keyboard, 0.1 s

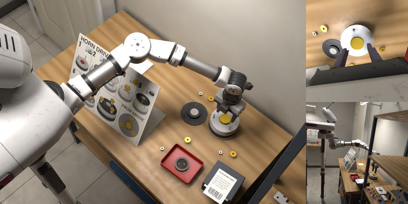R 272 1288 727, 1 100 1, 74 0 -67, 59. Base. Camera 2195, -1 85 52, 100 1 0

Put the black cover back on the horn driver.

> a12 r10 s1 q2 z9
